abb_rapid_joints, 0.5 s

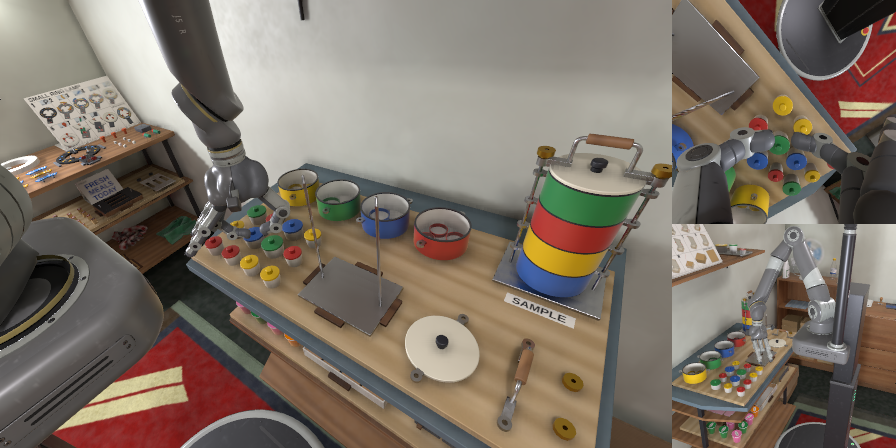R joints 35 31 50 140 -62 35 -85, 394 68 168, 0 0 -100, -72 69 0, 19, tips 0 -24 158, 30 125 157, 0 19 159, -30 125 157. Torso joints 865. Base. Camera 115 -411 582, 58 52 -62, 60 -79 -11
MoveAbsJ [35.3,31.4,50.4,139.9,-62.2,34.8,-85.1], vmax, fine, tool0;
g_MoveTo 19.2;
Set_thumb [0.0,-23.6,157.5];
Set_index [30.3,124.7,157.0];
Set_middle [0.0,18.9,159.2];
Set_ring [-30.3,124.7,157.0];
Set_torso [865.5];
Set_base [0.0,0.0,0.0];

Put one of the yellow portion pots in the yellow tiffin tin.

MoveAbsJ [25.5,36.8,38.6,139.7,-73.5,27.8,-71.6], vmax, fine, tool0;
g_MoveTo 20.5;
Set_thumb [0.0,-23.2,157.7];
Set_index [30.3,124.9,157.0];
Set_middle [0.0,20.8,159.9];
Set_ring [-30.3,124.9,157.0];
Set_base [-0.1,0.0,0.0];
